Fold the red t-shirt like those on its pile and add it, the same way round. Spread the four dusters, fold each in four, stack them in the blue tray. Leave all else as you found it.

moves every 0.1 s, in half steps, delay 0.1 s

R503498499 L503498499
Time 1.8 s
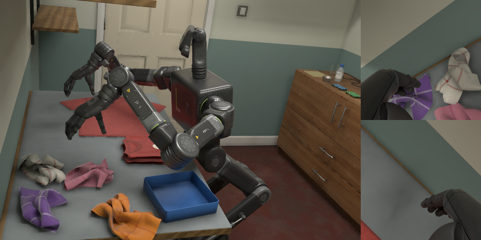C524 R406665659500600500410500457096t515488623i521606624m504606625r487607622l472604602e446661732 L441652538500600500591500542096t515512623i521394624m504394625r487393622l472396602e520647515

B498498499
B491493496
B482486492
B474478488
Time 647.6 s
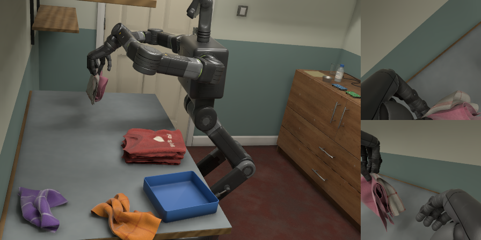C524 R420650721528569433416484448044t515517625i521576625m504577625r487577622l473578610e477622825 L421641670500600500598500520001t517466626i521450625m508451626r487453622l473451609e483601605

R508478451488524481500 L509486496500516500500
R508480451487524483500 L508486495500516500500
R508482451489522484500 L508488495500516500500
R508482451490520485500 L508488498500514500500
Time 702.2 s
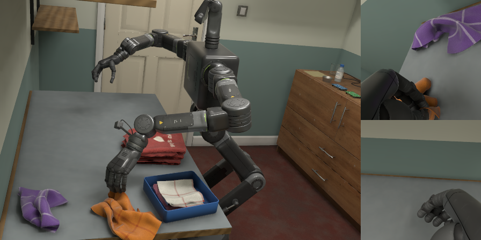C524 R426658696503582443400500494060t515509625i521584626m504585625r488585622l472587609e485618796 L470684514498600496556505583000t514452624i520442624m504443626r487448622l472446609e563619538

L467458520496508502500
L465460524496510502500
L461460526496512502500
L459458529495514504500
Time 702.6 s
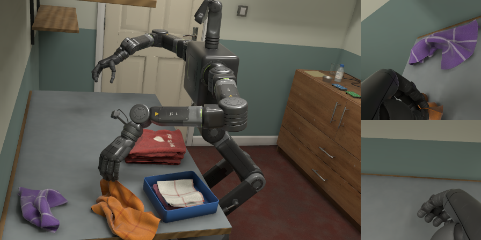C524 R426658696503582443400500494060t515509625i521584626m504585625r488585622l472587609e485618796 L464677518496600494561507579000t514452624i520442624m504443626r487448622l472446609e560618538

L457460533497514505500
L455458534497516505500
L455458536495516504500
L456458539495516504500
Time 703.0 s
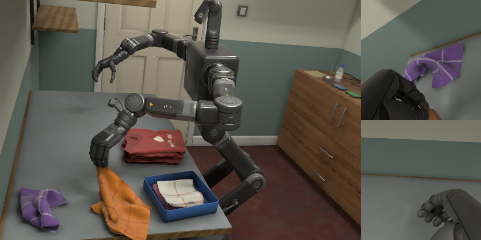C524 R426658696503582443400500494060t515509625i521584626m504585625r488585622l472587609e485618796 L455669524492599492569511572000t514452624i520442624m504443626r487448622l472446609e556618537

L456460543495516504500
L458458547495518504500e471488502
L464458553494518506500
L471458557496520507500
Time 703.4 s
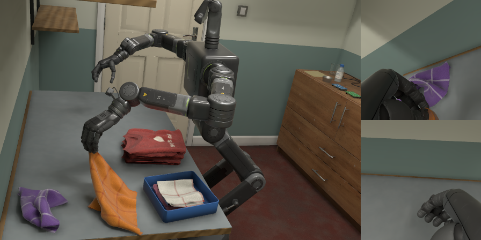C524 R426658696503582443400500494060t515509625i521584626m504585625r488585622l472587609e485619796 L446661533488599490576516563000t514452624i520442624m504443626r487448622l472446609e549617538

L473460561498522508500
L473462561497522510500
L474460564497522510500
L475462566497524510500
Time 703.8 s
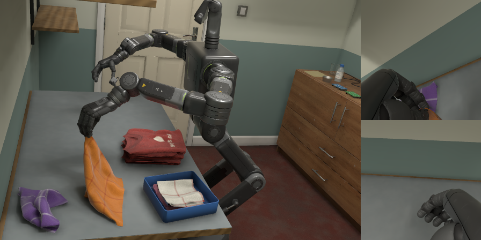C524 R426658696503582443400500494060t515509625i521584626m504585625r488585622l472587609e485619796 L439652547480597490584523549000t514452624i520442624m504443626r487448622l472446609e545615538

L474462568497524510500
L475462569497524510500
L475462569497524510500e479486504
L475464569495524509500
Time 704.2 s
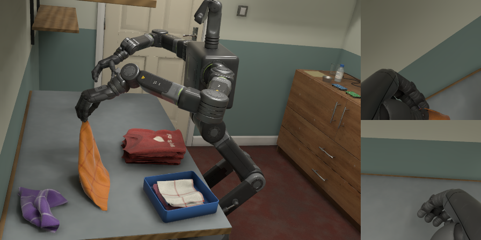C524 R426658696503582443400500494060t515509625i521584626m504585625r488585622l472587609e485619796 L434644561472596491590529533000t514452624i520442624m504443626r487448622l472446609e541614539

L477464570495524509500
L477464570497524510500
L479462567498524511500
L480462565498522511500
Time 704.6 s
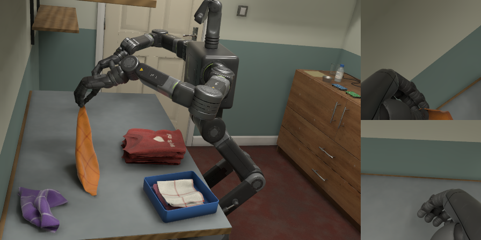C524 R426658696503582443400500494060t515509625i521584626m504585625r488585622l472587609e485619796 L429638573465594493592535519000t514452624i520442624m504443626r487448622l472446609e537612540

L485462565499520513500
L488462567499520513500
L494464566501518514500e479492508
L495464567502518513500e483490506
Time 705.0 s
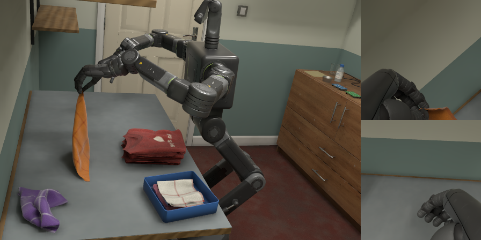C524 R426658696503582443400500494060t515509625i521584626m504585625r488585622l472587609e485619796 L425630589456590499590544504000t514452624i520442624m504443626r487448622l472446609e531611542

L500466567502518513500e482490508
L500464567501518514500
L502466567499518513500
L505468563500516512500
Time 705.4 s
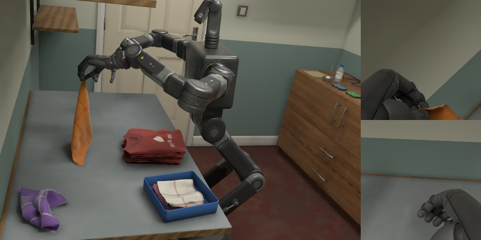C524 R426658696503582443400500494060t515509625i521584626m504585625r488585622l472587609e485618796 L425623603448585505585552493000t514452624i520442624m504443626r487448622l472446609e527609544

L503470562500516512500
L504472556501516510500
L503484534500510507500
L502492513
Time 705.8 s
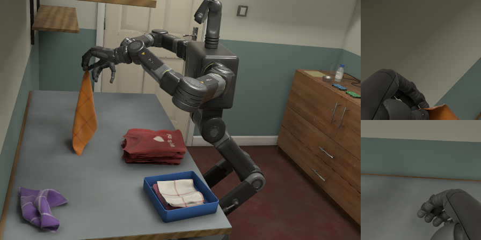C524 R426658696503582443400500494060t515509625i521584626m504585625r488585622l472587609e485618796 L425618614443582510580558485000t514452624i520442624m504443626r487448622l472446609e523609545

hold
hold
hold
L503498499
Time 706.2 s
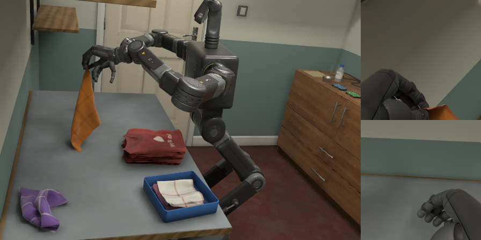C524 R426658696503582443400500494060t515509625i521584626m504585625r488585622l472587609e485618796 L425618614443581511580558485000t514452624i520442624m504443626r487448622l472446609e522609546

hold
L504498498
L504498498
hold
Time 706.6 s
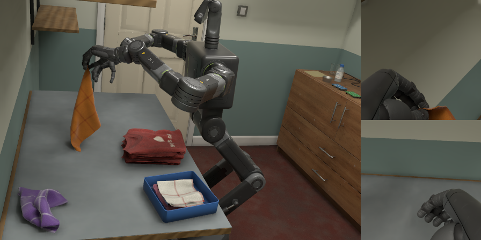C524 R426658696503582443400500494060t515509625i521584626m504585625r488585622l472587609e485618796 L425618614443581511580558485000t514452624i520442624m504443626r487448622l472446609e523609545

hold
hold
L504490521501506503500
L507480544502510508500
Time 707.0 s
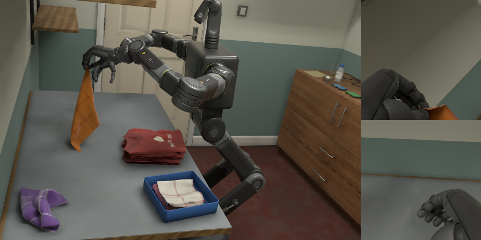C524 R426658696503582443400500494060t515509625i521584626m504585625r488585622l472587609e485618796 L425618614443581511580558485000t514452624i520442624m504443626r487448622l472446609e523609545

L507476555503512511500e481494509
L507478555503512511500
L509480552504512509500
L510480550504510509500
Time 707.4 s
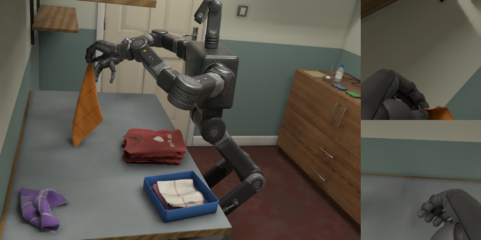C524 R426658696503582443400500494060t515509625i521584626m504585625r488585622l472587609e485618796 L427613626438576518573564479000t514452624i520442624m504443626r487448622l472446609e518609548

L510482546502510508500
L510484543502510508500
L510486538502510508500
L510486534502508508500
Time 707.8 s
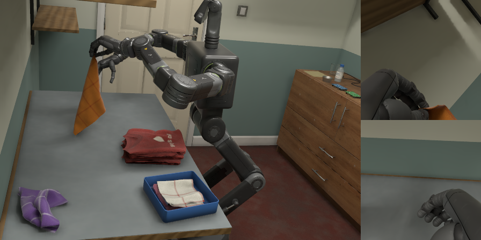C524 R426658696503582443400500494060t515509625i521584626m504585625r488585622l472587609e485618796 L428610636435573524568569475000t514452624i520442624m504443626r487448622l472446609e514609550

L508490521
hold
hold
hold
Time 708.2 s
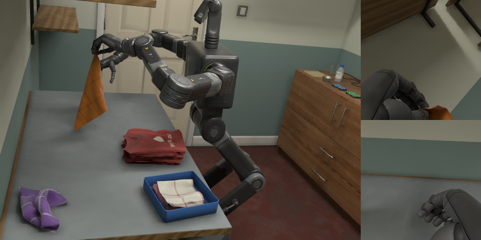C524 R426658696503582443400500494060t515509625i521584626m504585625r488585622l472587609e485618796 L429609639434571525566570474000t514452624i520442624m504443626r487448622l472446609e512610551

hold
L501498498
hold
L501498498
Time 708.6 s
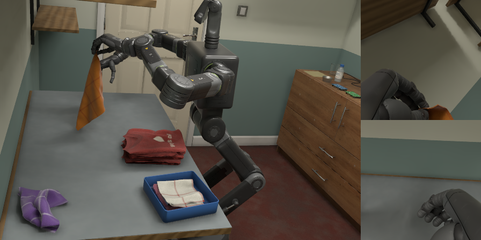C524 R426658696503582443400500494060t515509625i521584626m504585625r488585622l472587609e485618796 L429609638434571525566570474000t514452624i520442624m504443626r487448622l472446609e512610551

hold
hold
hold
hold
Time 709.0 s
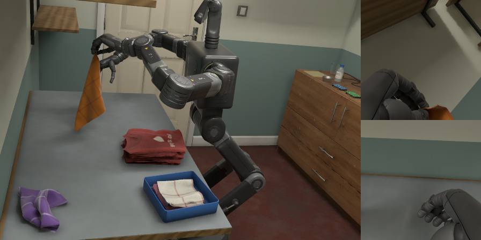C524 R426658696503582443400500494060t515509625i521584626m504585625r488585622l472587609e485618796 L429609638434571525566570474000t514452624i520442624m504443626r487448622l472446609e512610551

hold
hold
hold
hold
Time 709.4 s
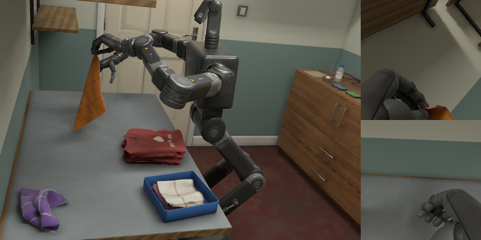C524 R426658696503582443400500494060t515509625i521584626m504585625r488585622l472587609e485618796 L429609638434571525566570474000t514452624i520442624m504443626r487448622l472446609e512610551

hold
hold
hold
hold
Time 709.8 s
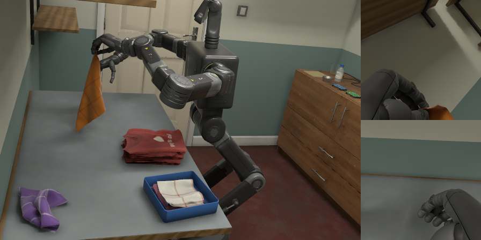C524 R426658696503582443400500494060t515509625i521584626m504585625r488585622l472587609e485618796 L429609638434571525566570474000t514452624i520442624m504443626r487448622l472446609e512610551

hold
hold
hold
hold
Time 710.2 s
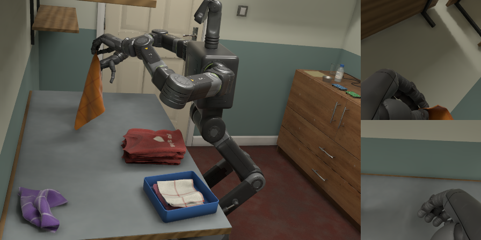C524 R426658696503582443400500494060t515509625i521584626m504585625r488585622l472587609e485618796 L429609638434571525566570474000t514452624i520442624m504443626r487448622l472446609e512610551

hold
hold
hold
hold
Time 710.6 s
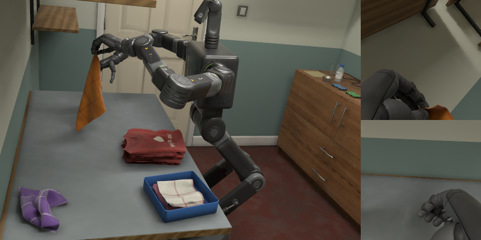C524 R426658696503582443400500494060t515509625i521584626m504585625r488585622l472587609e485618796 L429609638434571525566570474000t514452624i520442624m504443626r487448622l472446609e512610551

hold
hold
hold
hold
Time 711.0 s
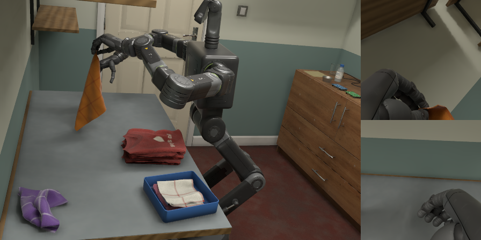C524 R426658696503582443400500494060t515509625i521584626m504585625r488585622l472587609e485618796 L429609638434571525566570474000t514452624i520442624m504443626r487448622l472446609e512610551

hold
hold
hold
hold
